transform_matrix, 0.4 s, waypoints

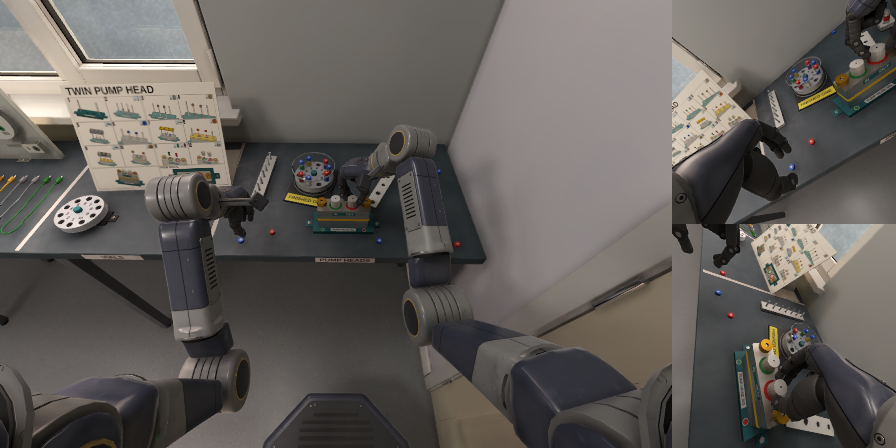R 603 -43 113, 0 0 -100, 66 75 0, 19, tips 15 29 125, 24 63 126, 7 63 126, -9 40 66, -21 39 59. L 500 211 133, -1 0 -100, -100 0 1, 29, tips 15 -25 124, 24 -69 125, 6 -69 126, -10 -40 66, -22 -39 60. Base. Head 0 52. Camera 110 0 636, 61 0 -79, 0 -100 0
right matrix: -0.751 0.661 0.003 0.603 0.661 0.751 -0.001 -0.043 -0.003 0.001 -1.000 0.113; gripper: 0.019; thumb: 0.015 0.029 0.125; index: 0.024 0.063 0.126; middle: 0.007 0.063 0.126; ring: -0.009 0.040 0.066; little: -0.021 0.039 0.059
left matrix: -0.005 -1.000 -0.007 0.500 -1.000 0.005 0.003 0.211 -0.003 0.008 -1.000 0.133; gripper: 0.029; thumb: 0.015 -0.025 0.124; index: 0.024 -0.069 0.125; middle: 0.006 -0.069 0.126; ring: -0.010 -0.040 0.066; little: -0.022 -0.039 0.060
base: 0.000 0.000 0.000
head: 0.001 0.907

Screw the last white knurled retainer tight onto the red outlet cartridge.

right matrix: 0.003 1.000 -0.002 0.602 1.000 -0.003 0.000 -0.043 0.000 -0.002 -1.000 0.112; gripper: 0.003; thumb: 0.017 0.042 0.121; index: 0.023 0.057 0.124; middle: 0.006 0.057 0.123; ring: -0.009 0.040 0.063; little: -0.020 0.039 0.056
left matrix: -0.005 -1.000 -0.007 0.499 -1.000 0.005 0.002 0.210 -0.002 0.007 -1.000 0.133; thumb: 0.015 -0.025 0.125; index: 0.024 -0.068 0.125; middle: 0.006 -0.068 0.126; ring: -0.010 -0.041 0.066; little: -0.021 -0.039 0.059
base: 0.000 0.000 -0.001
